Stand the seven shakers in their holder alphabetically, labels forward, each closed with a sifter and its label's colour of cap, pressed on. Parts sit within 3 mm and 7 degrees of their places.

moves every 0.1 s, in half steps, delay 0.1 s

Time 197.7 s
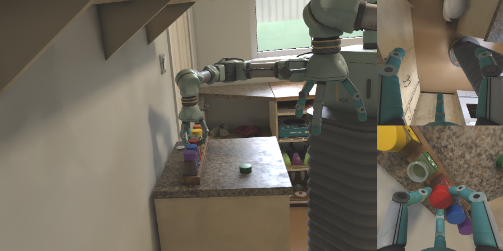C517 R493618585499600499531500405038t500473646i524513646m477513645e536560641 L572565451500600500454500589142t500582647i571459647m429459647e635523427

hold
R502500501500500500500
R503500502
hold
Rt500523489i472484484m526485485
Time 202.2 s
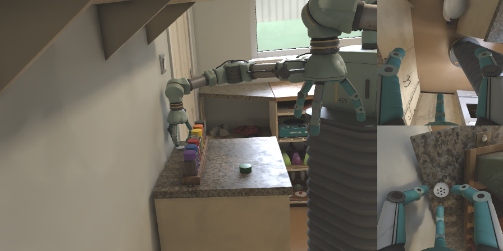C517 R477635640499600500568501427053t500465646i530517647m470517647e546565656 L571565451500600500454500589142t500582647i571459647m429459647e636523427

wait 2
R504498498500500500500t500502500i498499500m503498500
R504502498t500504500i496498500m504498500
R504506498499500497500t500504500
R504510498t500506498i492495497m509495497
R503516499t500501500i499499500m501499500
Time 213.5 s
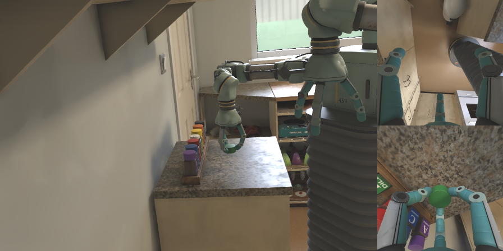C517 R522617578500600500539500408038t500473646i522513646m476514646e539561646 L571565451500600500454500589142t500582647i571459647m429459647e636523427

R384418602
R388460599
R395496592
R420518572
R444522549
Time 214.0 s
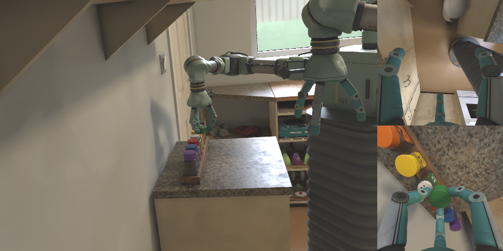C517 R499608598501600500538499408038t500473646i522513646m476514646e543556652 L571565451500600500454500589142t500582647i571459647m429459647e636523427

R473514526
hold
hold
hold
hold
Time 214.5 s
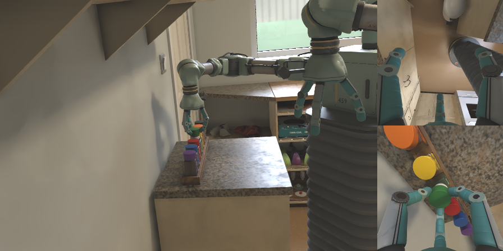C517 R495610601500600500539500408038t500473646i522513646m476514646e543556652 L571565451500600500454500589142t500582647i571459647m429459647e636523427

hold
hold
R502496497
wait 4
R504498500
R507500500
R507504500498498499500
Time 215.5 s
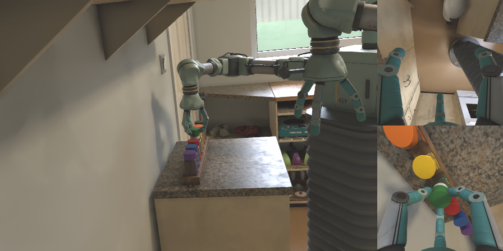C517 R495610601500600500539500408038t500473646i522513646m476514646e543556652 L571565451500600500454500589142t500582647i571459647m429459647e636523427

R504508500
R503510499
R503512499
R503512499
R504512500
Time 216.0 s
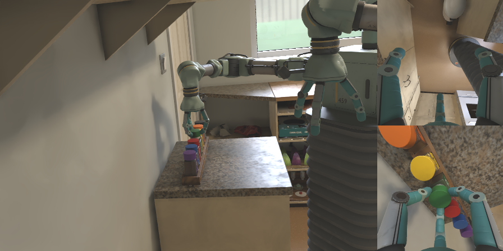C517 R495613601500600500539499408038t500473646i522513646m476514646e543558653 L571565451500600500454500589142t500582647i571459647m429459647e636523427

R504512500
R504512500
R503510499
R503510499
R503510499
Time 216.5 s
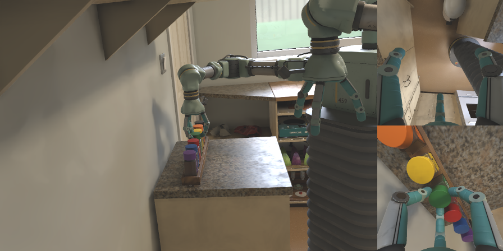C517 R495616601500600500539499408038t500473646i522513646m476514646e544559653 L571565451500600500454500589142t500582647i571459647m429459647e636523427

R503512499
R503512499
R503516499
R503522499
R503526499
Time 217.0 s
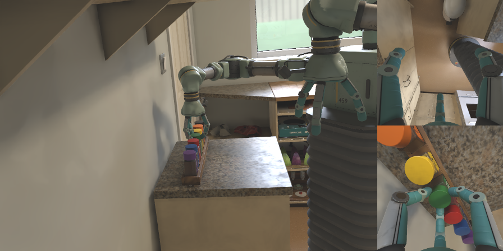C517 R495617601500600499539500408038t500473646i522513645m476514646e544560653 L572565451500600500454500589142t500582647i571459647m429459647e635523427

R502530501
R500498500500500500500
R501498503
hold
hold
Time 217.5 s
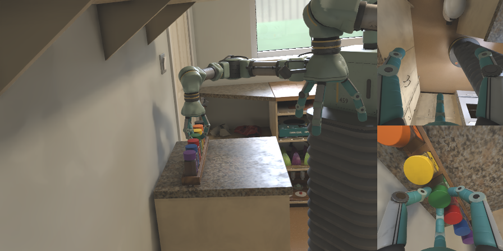C517 R495617601500600499539500408038t500472646i522513645m477513645e543560653 L571565451500600500454500589142t500582647i571459647m429459647e635523427

hold
hold
R502500501
R502498501
hold
hold
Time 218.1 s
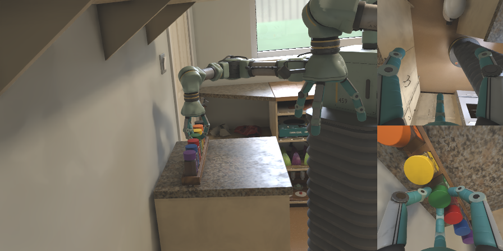C517 R495617601500600499539499408038t500473646i522513645m476513645e544560653 L571565451500600500454500589142t500582647i571459647m429459647e635523427

hold
Rt500523490i473484484m529484484
Rt500511496i487492494m514492494
R502500501501500498500t500499500i500500501m500499500
Rt500498500i501501500m499500500
Rt500497500i502501500m498501500
Rt500497500i503501500m497501500
Rt500490500i510505500m491505500
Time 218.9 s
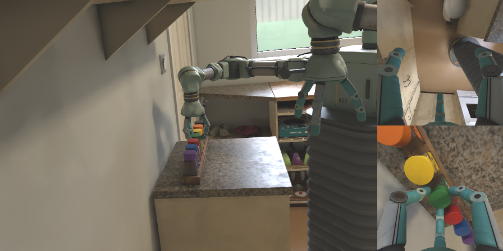C517 R495617601501600500539499408044t500469646i525514646m474515646e543560653 L571565451500600500454500589142t500582647i571459647m429459647e635523427

R504496500t500486500i515509500m487508500
Ri512507500
hold
Rt500498501i502502501
Ri501501501
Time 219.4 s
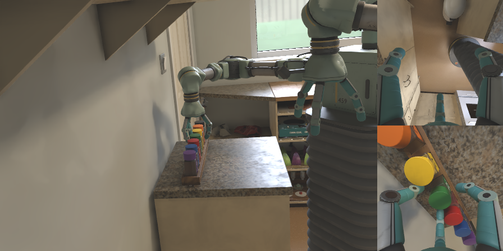C517 R495618601500600500539499408074t500455646i539522646m461523646e544560653 L571565451500600500454500589142t500582647i571459647m429459647e636523427

hold
hold
R503496499
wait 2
R503488499
R503478499
R505458499
R510440499
R530418496
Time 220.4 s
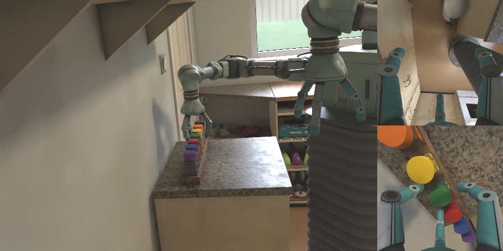C517 R495614601500600500539499408075t500455647i540523647m461523646e544558653 L571565451500600500454500589142t500582647i571459647m429459647e636523427

R552404493
R586414487
R613440484
R627470483
R625488484
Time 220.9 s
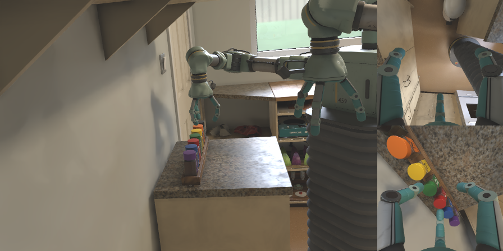C517 R510598599500600500539500408075t500455647i540523647m461523646e548553658 L571565451500600500454500589142t500582647i571459647m429459647e636523427

R600494486
R573498489
R543498493
hold
hold
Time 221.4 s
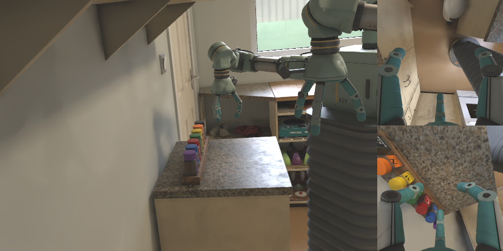C517 R527597597500600500539500408075t500455647i540523647m461523646e551554662 L571565451500600500454500589142t500582647i571459647m429459647e635523427

R503498499500500500500
hold
hold
hold
hold
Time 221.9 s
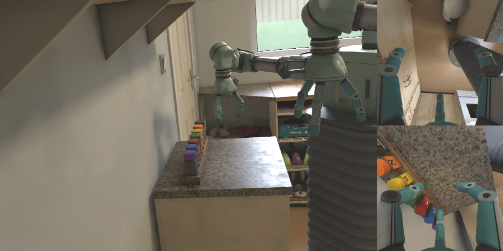C517 R527597597500600500539500408075t500455647i540523647m461523646e551554662 L571565451500600500454500589142t500582647i571459647m429459647e635523427

hold
hold
hold
hold
hold
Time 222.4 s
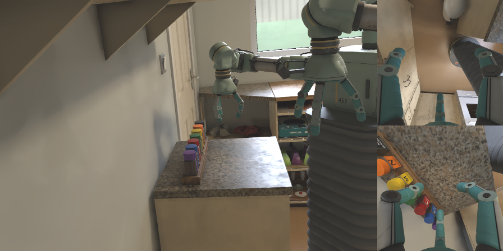C517 R527597597500600500539500408075t500455647i540523647m461523646e551554662 L571565451500600500454500589142t500582647i571459647m429459647e635523427

done
